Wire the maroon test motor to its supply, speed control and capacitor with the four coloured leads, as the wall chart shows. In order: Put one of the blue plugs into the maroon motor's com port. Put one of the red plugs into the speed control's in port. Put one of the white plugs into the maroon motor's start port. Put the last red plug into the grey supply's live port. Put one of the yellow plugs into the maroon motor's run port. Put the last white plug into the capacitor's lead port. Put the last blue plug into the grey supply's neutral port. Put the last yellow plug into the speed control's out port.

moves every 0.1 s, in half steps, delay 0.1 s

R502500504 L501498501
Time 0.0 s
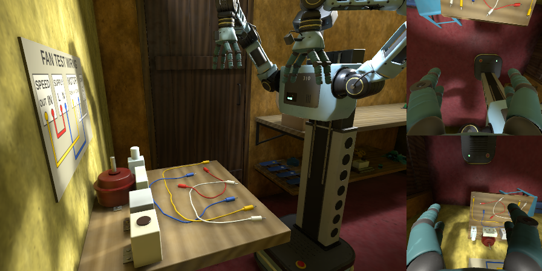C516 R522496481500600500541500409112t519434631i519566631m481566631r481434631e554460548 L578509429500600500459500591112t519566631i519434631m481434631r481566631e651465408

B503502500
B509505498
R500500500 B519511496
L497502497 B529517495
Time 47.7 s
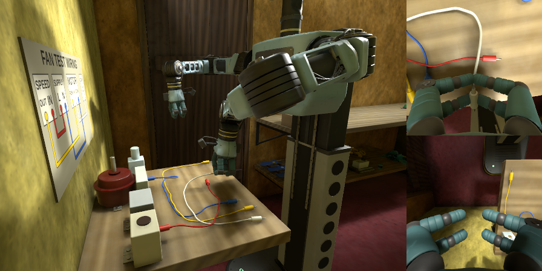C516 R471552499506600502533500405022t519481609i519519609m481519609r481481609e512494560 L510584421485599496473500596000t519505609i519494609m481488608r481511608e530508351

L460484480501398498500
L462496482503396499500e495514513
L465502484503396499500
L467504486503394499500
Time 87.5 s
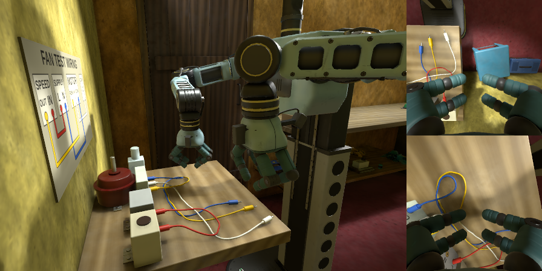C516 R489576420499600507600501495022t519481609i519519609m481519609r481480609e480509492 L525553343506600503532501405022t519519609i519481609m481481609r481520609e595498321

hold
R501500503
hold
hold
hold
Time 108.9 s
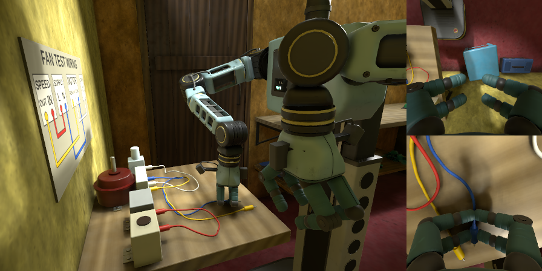C516 R513596396493600500505500600000t519495608i519506608m481511607r481489608e491515463 L533553319506600503532501405022t519519609i519481609m481481609r481520609e603498296

R471434509500570500500
R465446509500588500500
R463466510500602500500
R463482508500606500500
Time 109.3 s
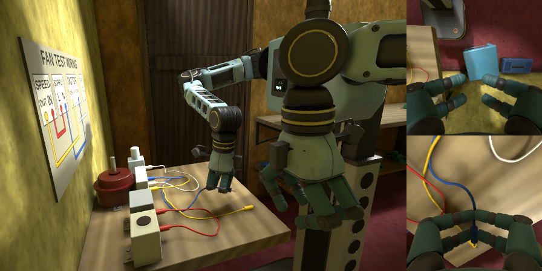C516 R508585397494600503547500588000t519495608i519506608m481511607r481489608e489512467 L533553319506600503532501405022t519519609i519481609m481481609r481520609e603498296

R463494508500608500500
R466500507498608499500
R467502503498608499500e502510505
R470504502498608499500
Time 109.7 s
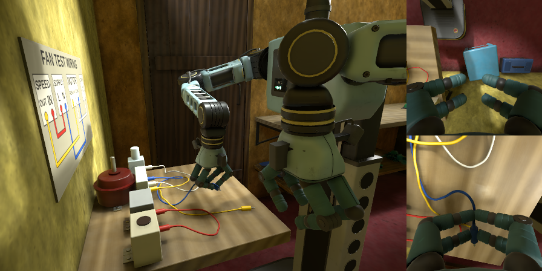C516 R503584398497600506586500551000t519495607i519506608m481511607r481489608e489514469 L533553319506600503532501405022t519519609i519481609m481481609r481520609e603498296

R469504498500608500500
R470504496500608500500
R469502491500608500500
R467502491497608501500
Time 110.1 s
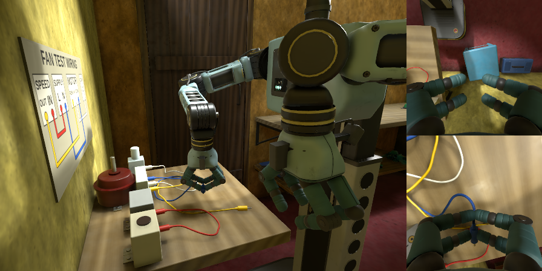C516 R497584398501600506598500482000t519495607i519506608m481511607r481489608e490517469 L533553319506600503532501405022t519519609i519481609m481481609r481520609e603498296

R466504488497608501500
R463506485497606501500
R454512480500602500500
R445516476500596500500
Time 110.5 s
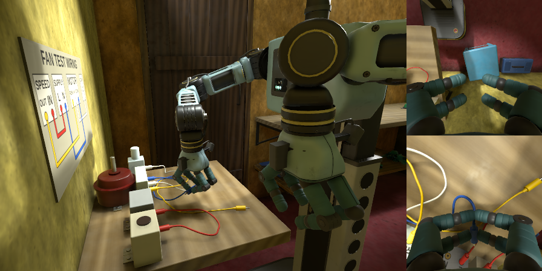C516 R492585395504600504574500433000t519495607i519506608m481511607r481489608e491519469 L533553319506600503532501405022t519519609i519481609m481481609r481520609e603498296

R439522474499574502500
R440526477499550502500
R449526482499526502500
R460520488
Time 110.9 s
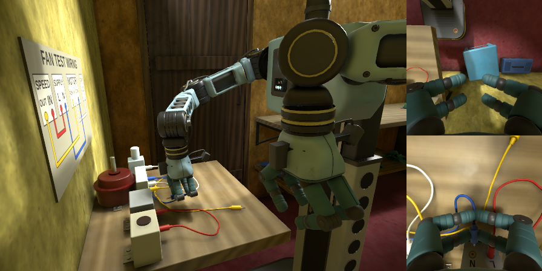C516 R481589391506600502534500406000t519495607i519506608m481511607r481489608e493521463 L533553319506600503532501405022t519519609i519481609m481481609r481520609e603498296

R477512494
hold
hold
hold
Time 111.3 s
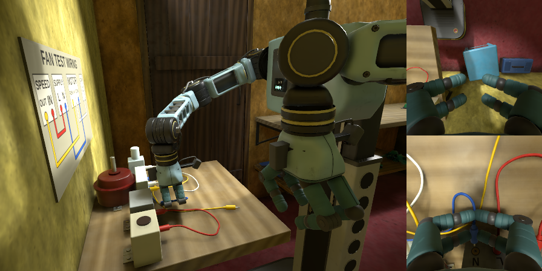C516 R476592389506600502531500405000t519495607i519506608m481511607r481489608e493522461 L533553319506600503532501405022t519519609i519481609m481481609r481520609e603498297

hold
hold
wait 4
R496498499497500503500
R492498497495500507500
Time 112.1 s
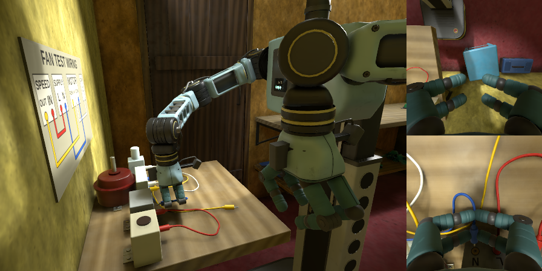C516 R476592389505600502531500405000t519495607i519506608m481511607r481489608e493522461 L533553319506600503532501405022t519519609i519481609m481481609r481520609e603498297

R489498496497500509500
R489498496497500508500
R488498498498500506500
R490498499
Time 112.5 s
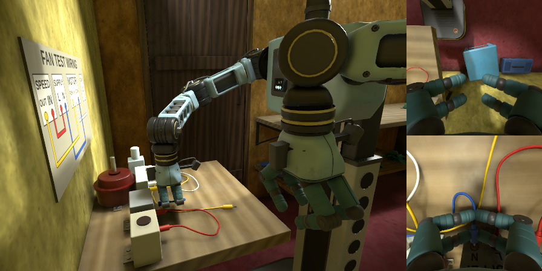C516 R474591388501600500531500405000t519495607i519506608m481511607r481489608e493521461 L533553319506600503532501405022t519519609i519481609m481481609r481520609e603498297

hold
hold
hold
hold
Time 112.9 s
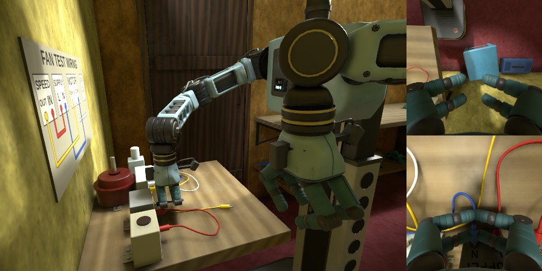C516 R473591388500600500531500405000t519495607i519506608m481510607r481489608e493521461 L533553319506600503532501405022t519519609i519481609m481481609r481520609e603498297

R497498501
R494498500
R490498499
R488498498
R486498497
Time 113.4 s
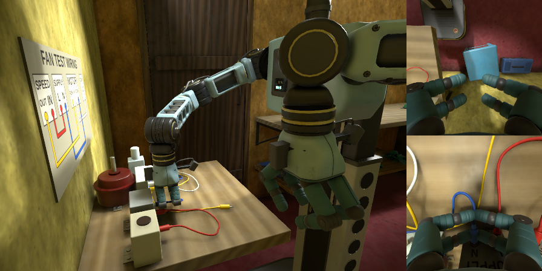C516 R472591387500600500531500405000t519495607i519506608m481510607r481489608e494521460 L533553319506600503532501405022t519519609i519481609m481481609r481520609e603498297

R486498497
R484498497
R484498497
hold
